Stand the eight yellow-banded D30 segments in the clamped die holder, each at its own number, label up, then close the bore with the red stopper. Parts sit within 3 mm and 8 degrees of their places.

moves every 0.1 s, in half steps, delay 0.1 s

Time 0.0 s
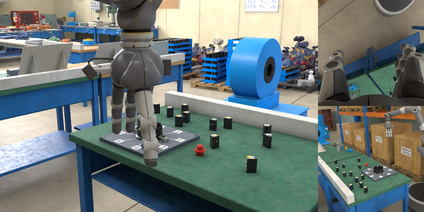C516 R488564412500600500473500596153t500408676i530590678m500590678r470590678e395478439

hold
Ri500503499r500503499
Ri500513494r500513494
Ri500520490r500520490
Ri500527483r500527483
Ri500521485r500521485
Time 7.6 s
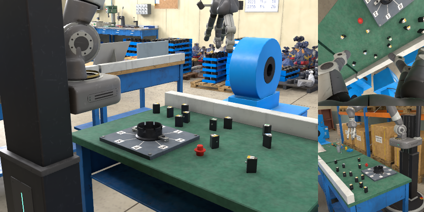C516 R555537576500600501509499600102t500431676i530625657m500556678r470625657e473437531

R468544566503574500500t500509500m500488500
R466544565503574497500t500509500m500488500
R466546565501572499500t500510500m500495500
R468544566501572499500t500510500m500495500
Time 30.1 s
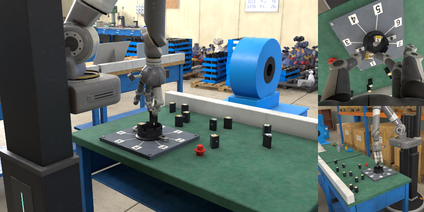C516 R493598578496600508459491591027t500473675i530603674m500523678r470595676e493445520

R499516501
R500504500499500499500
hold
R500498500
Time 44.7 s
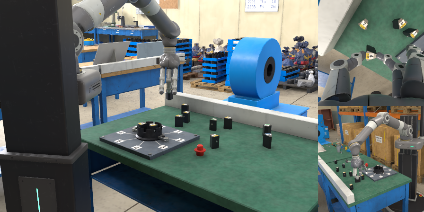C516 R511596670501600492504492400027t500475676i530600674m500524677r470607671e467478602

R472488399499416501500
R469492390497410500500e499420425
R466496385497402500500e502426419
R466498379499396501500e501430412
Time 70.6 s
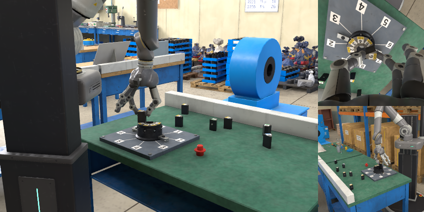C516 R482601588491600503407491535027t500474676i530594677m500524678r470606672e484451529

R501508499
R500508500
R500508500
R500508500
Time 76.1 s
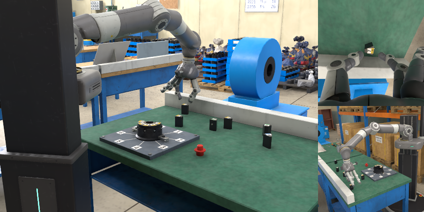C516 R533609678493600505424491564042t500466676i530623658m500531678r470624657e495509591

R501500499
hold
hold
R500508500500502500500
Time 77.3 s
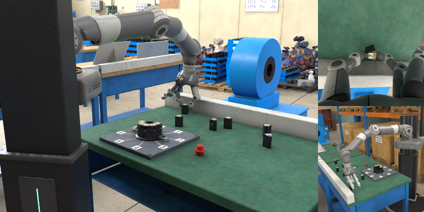C516 R533618678493600506424491565036t500470676i530622660m500528678r470625657e495514592

hold
Rt500504500i500503497m500495499
Rm500494500
Rt500504500i500503497
Rt500500501m500499500
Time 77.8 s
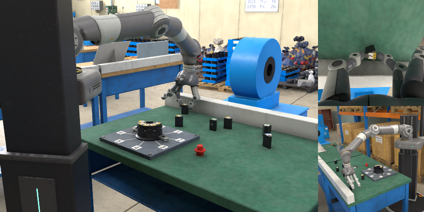C516 R533618678493600506424491565030t500472676i530621660m500525679r470625657e495514592

Rt500504499i500502498m500493497r500497503
Rt500508497i500498501m500487495r500493506
R500498500t500511496i500494504m500484494r500493506
R500490500i500493505r500492506
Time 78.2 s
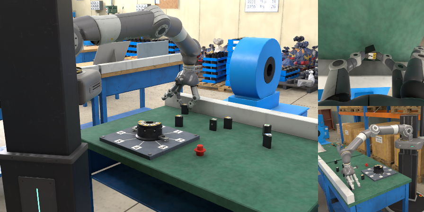C516 R533618678493600505424491565027t500473675i530615665m500523677r470619662e495514592

R499476499t500511497i500496503m500483495r500492506
R497448492500502500500i500499501r500492506
R492420482500504500500r500492505e509434467
R479412461500506500500i500501499m500484494r500492505
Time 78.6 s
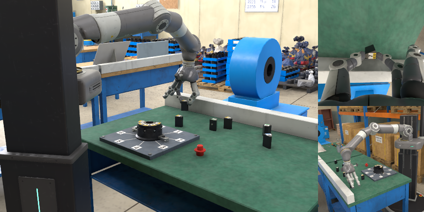C516 R532608676494600506425492566027t500473676i530608670m500522678r470610669e496505588

R466422440500508500500r500492505
R456442425500510500500r500492505
R448464415499512501500i500497502r500493503
R445482404499514501500i500495503r500496502e499422419
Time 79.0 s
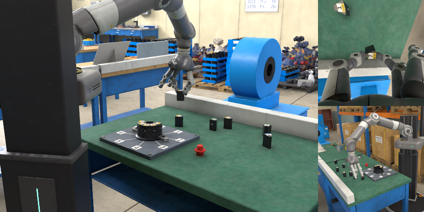C516 R523595661495600507430492571027t500473676i530608670m500522678r470600674e497483573

R442492395500516503500r500497501
R439496387500518503500i500498501r500496501
R436498384499518501500i500498501
R433498387499516501500
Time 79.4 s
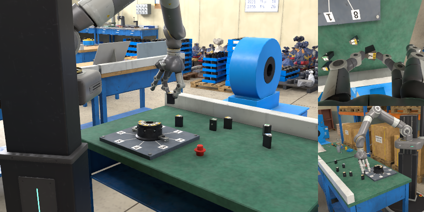C516 R508594633496600508442492581027t500473676i530603673m500522678r470594676e493466555

R435498389499516501500i500498501e466440434
R436498387499516501500e462446439
R438500386499516504500e452446443
R438500391499516504500i500498501e448450450
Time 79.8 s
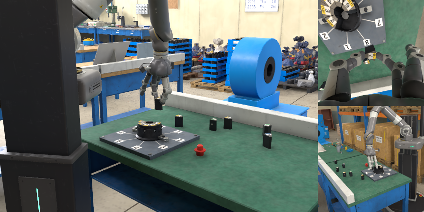C516 R496594611496600508451491587027t500473676i530602674m500522678r470594676e484452541

R445498404499514501500e451458459
R457498423499512501500e458468469
R473500453499508501500e475482482
R488504478i500498501e493494493
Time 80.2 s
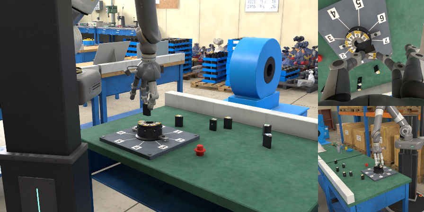C516 R487594595497600509459491591027t500473676i530600674m500522678r470594676e474444534

R497512492e506504506
R499514499e510510510
R500508503e507508507
R501502501e503504503
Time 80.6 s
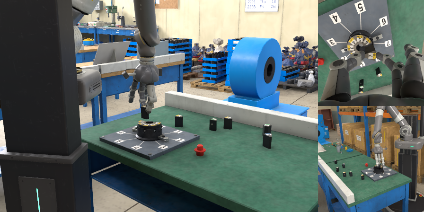C516 R486597594496600508459491591027t500473676i530599675m500522678r470594676e476445535

Re501500501
hold
hold
hold
R499500499
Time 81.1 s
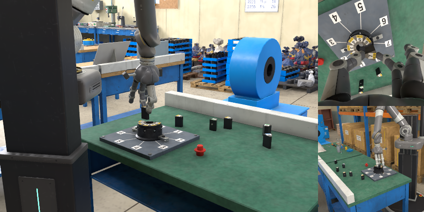C516 R486597594497600508459491591027t500473676i530599675m500522678r470594676e476445536

R499504499500502500500
R501508499500502503500
R501508499
R501508499
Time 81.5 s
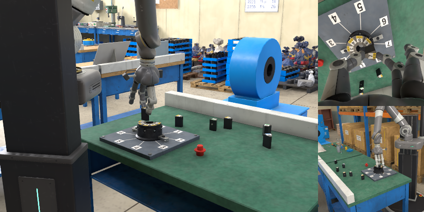C516 R486599593495600508460491591027t500473676i530599675m500522678r470594676e478447536

R500508497
R500508497
R500508497
R501510499
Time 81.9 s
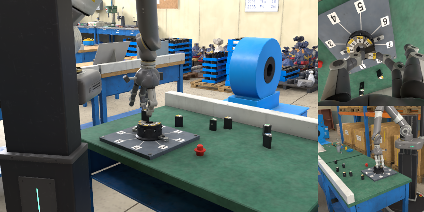C516 R486601593495600508460491591027t500473676i530599675m500522678r470594676e479448537

R500510500
R500508500
R500508500
R500508500
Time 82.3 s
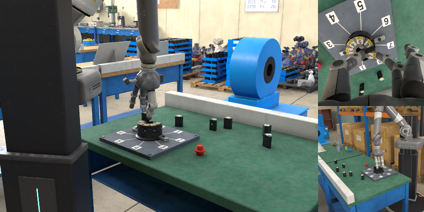C516 R487604593495600508460491591027t500473676i530599675m500522678r470594676e481449539

R500508500
R500508500
R499508499
R500508500
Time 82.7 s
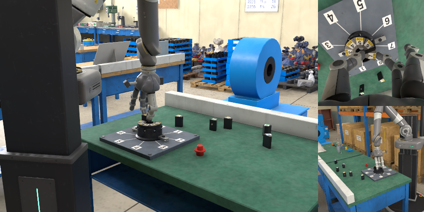C516 R487606593495600508460491591027t500473676i530599675m500522678r470594676e482450541

R500508500
R500508500
R499510499
R500510500
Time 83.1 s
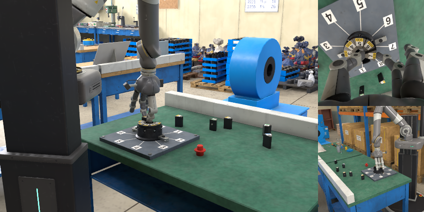C516 R487608593495600508460491591027t500473676i530599675m500522678r470594676e483451542

R500508500
R500508500
R500508500
R500506500
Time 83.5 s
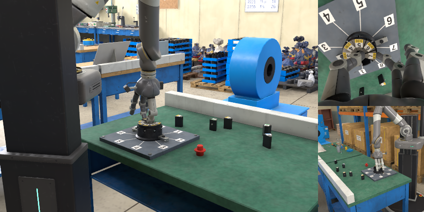C516 R487611593495600508460491591027t500473676i530599675m500522678r470594676e484453545

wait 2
R500500500
hold
R500500500t500508498m500490497
Rt500502499m500498499
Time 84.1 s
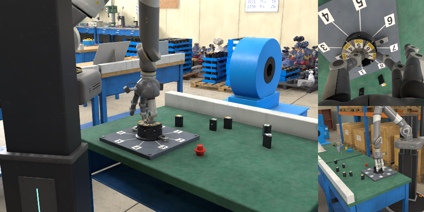C516 R487611593495600508460491591027t500473676i530599675m500522678r470594676e484453545

R499498501t500499500m500501500
Rt500497500m500502500
Rm500502500
hold
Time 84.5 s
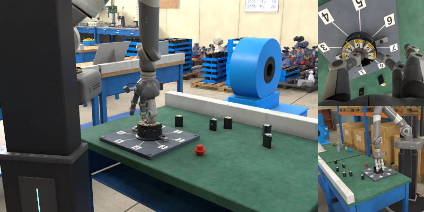C516 R486611593495600508460491591032t500470676i530599675m500526678r470594676e484453545

Ri500503498m500502500r500504498
R500498500t500499500
R500488500t500498500
R503472500
R510454501t500499500i500502499r500502499
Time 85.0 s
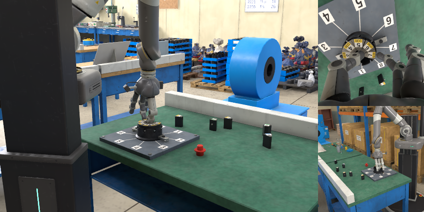C516 R487608593495600508460491591035t500469676i530601673m500527678r470598674e482451543

R524450506t500502500i500512493m500501500r500512494
R553468517500496500500t500502500i500516489r500515492e513508460
R583486526500494500500t500498500i500515489m500504500r500518488
R608496531500492500500i500512491m500504500r500515489
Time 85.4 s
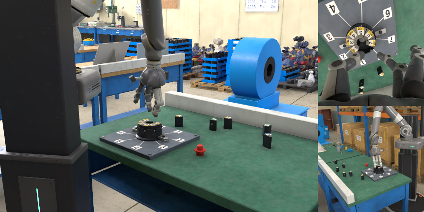C516 R498600597496600508458491590036t500470676i530616664m500528678r470613666e484452535

R617500534500492500500t500497500i500508494
R620502534500492500500r500506496
R621500535499490499500t500499500i500501499r500503498
R620500536500490497500i500501499
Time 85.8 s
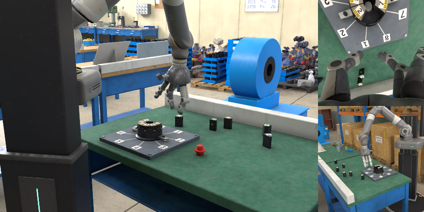C516 R524600604494600507451491587042t500467676i530624658m500531678r470624657e496464534

R620500536500492497500e546562516
R621500535500492497500i500502498
R621500535501492499500
R617500537500492497500r500500499
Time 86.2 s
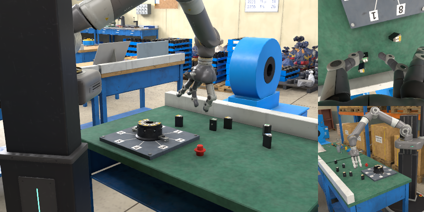C516 R551600612494600507446490583042t500467676i530623659m500531678r470624657e506479540

R613500535500492497500
R601498533501492496500r500502498
R586502526501494496500i500503497
R554514516500496497500
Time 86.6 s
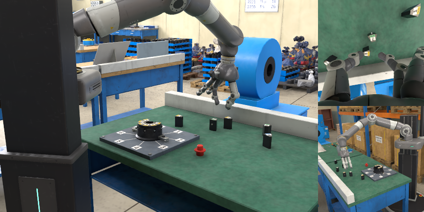C516 R573600619494600507441491580042t500467676i530623659m500531678r470622660e511495551

R527528509
R510538504
R503540500
R500526500
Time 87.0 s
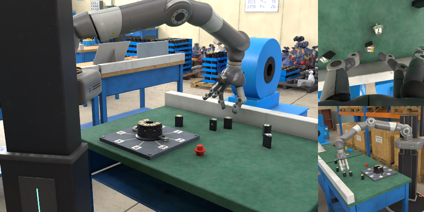C516 R576608620494600507440491580042t500467676i530622659m500531678r470623658e512502554

R500510500
Re503504491
hold
hold
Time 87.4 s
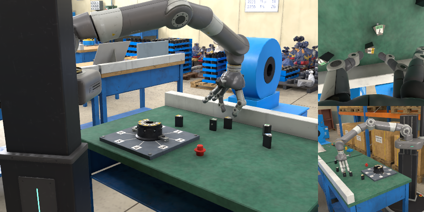C516 R576609620495600507440491580042t500467676i530622659m500531678r470623658e513503553

hold
R500508500
R501520499i500502498m500499500r500502498
R500532500t500503499i500501499m500494498r500501499
R499538499t500502500i500503498m500498500r500502498
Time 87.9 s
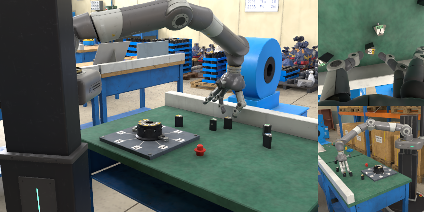C516 R577612620495600507440491580041t500467676i530622660m500531678r470623659e513506554

R499528499t500504499i500502498m500494499r500501499
R500514500t500501501i500503497m500501501r500502498
R500506500r500504497
Ri500501499
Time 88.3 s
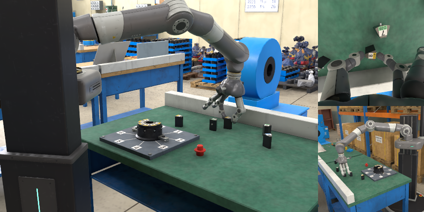C516 R577617620495600507440491580035t500469676i530624657m500527678r470622660e514508554

Rr500502498
R500498500
hold
hold
Rt500506500m500495500
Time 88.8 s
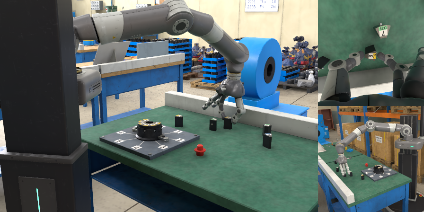C516 R577618620495600507440491580036t500469676i530624657m500528678r470625657e514508554

hold
Rt500506500m500495500
Rt500502499m500498499
Rt500506498i500496503m500491497r500496503
R497500503t500510496i500493506m500485494r500493506
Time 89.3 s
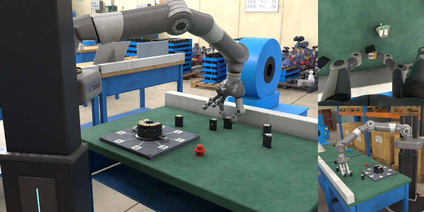C516 R577617620495600507440491580029t500473676i530624657m500525678r470624657e514508554

Rt500512496i500492506m500483494r500492506
Rt500513496i500492506m500483494r500492506
R500494500t500512496i500492506r500492506
R501486499i500492505r500492505
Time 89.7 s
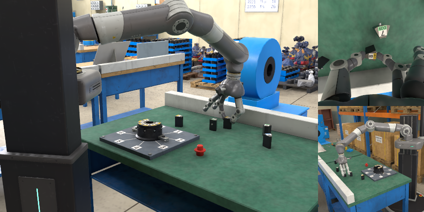C516 R576618620495600507440491580027t500474676i530615665m500524677r470615665e513508555

R497462497500502500500i500492505r500492505
R490432496500504500500i500492505r500492505
R470412491500510500500i500492505r500492505
R443412482500520500500i500492504r500492505
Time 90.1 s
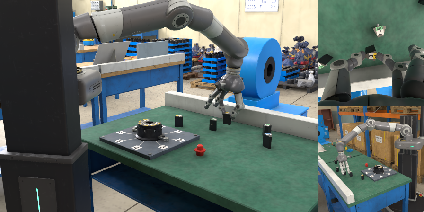C516 R575607620495600507442492581027t500474676i530605671m500524677r470605671e511497551

R420428474500526500500i500492504r500492504e467394444
R403456469501532501500e463404446
R392478469500536503500e458414457
R387492468500538503500e455422469
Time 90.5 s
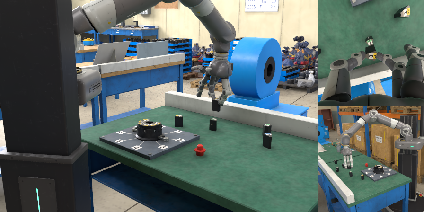C516 R553595613498600508464491593027t500474676i530596676m500524677r470596676e503475540

R387496465499538501500e451428476
R386498463500538503500e449432484
R386498466500538503500e443434493
R386498466500540503500e441438502
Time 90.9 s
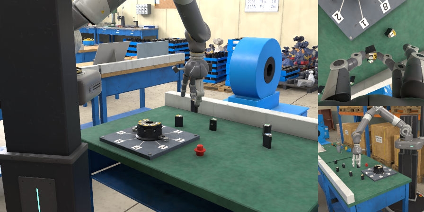C516 R531594606500600509489491599027t500474676i530596676m500524677r470596676e491458536

R387498465499540501500e436442506
R387498465499538501500e432444513
R392500469500536503500
R406500471500532503500
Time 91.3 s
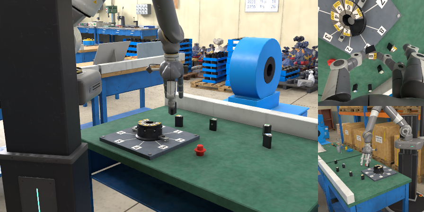C516 R507594598503600509519491598027t500474676i530596676m500524677r470596676e476446539

R426498476499526501500
R454500484500516500500
R477504495
R493512499499502501500
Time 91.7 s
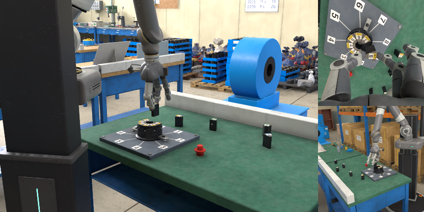C516 R493595594504600509535490593027t500474676i530596676m500524677r470596676e468441542

R499514501
R500508500
R500502500
hold
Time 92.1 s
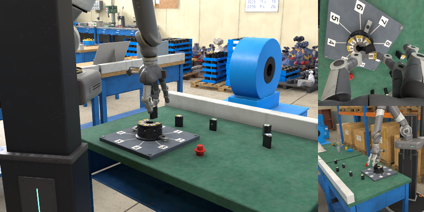C516 R492597594504600508536491593027t500474676i530596676m500524677r470596676e470442544

hold
hold
R498498496501500501500
R501500493
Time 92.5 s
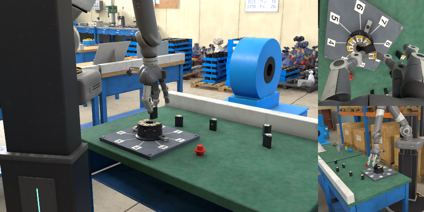C516 R492597594504600508536491593027t500474676i530596676m500524677r470596676e470442544

R501504493
R500508497
R500508500
R500508500500502500500
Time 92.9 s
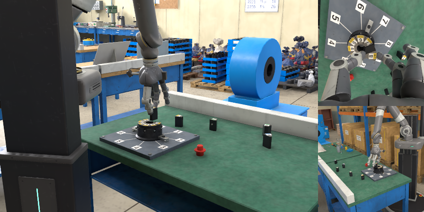C516 R492599593503600508536491593027t500474676i530596676m500524677r470596676e471443544

R499508499
R497508497
R500508497
R500510497
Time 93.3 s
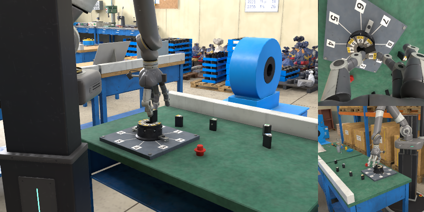C516 R492601593503600508537491593027t500474676i530596676m500524677r470596676e472444546

R500510500
R499508501
R500506500
R499508499
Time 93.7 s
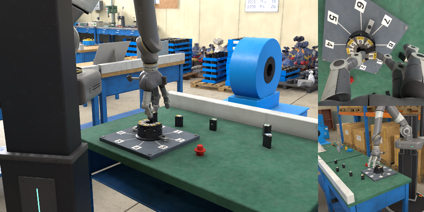C516 R492603593503600508537491593027t500474676i530596676m500524677r470596676e473445548

R500508500
R500508500
R500508500
R500510500
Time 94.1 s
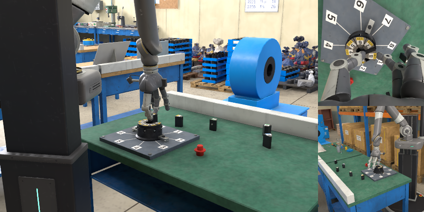C516 R492606593503600508537491593027t500474676i530596676m500524677r470596676e475447550

R500508500
R500508500
R499508499
R499508499
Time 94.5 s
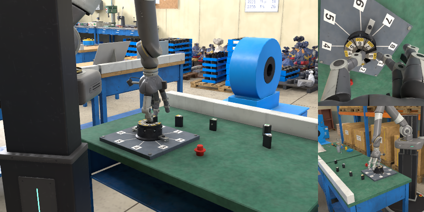C516 R492608593503600508537491593027t500474676i530596676m500524677r470596676e476448552

R500508500
R500508500
R500508500
R500508500
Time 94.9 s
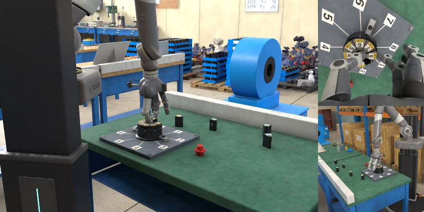C516 R492610592503600508537491593027t500474676i530596676m500524677r470596676e476449554

R500506500
hold
hold
R500502500t500507498i500499500m500490497r500499500
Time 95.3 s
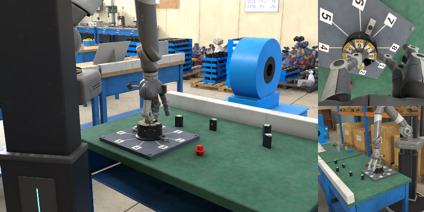C516 R492611593503600509537491593027t500474676i530595676m500524677r470595676e477450555

R500500503t500501500i500499500m500498500r500499500
Rt500499500i500501500m500501500r500501500
Rt500498500i500501500m500502500r500501500
Rt500498500m500502500
hold
R500500500
R500490500
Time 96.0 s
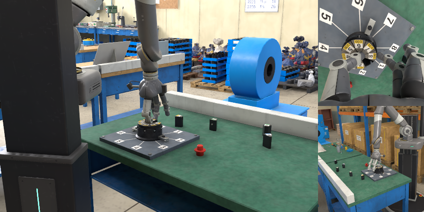C516 R492611593503600508537491593032t500471676i530596676m500526678r470596676e477450555

R500476500500498500500
R504458504500494500500
R513446512500486500500t500499499
R529460536500466500500i500513493r500513493e521504449
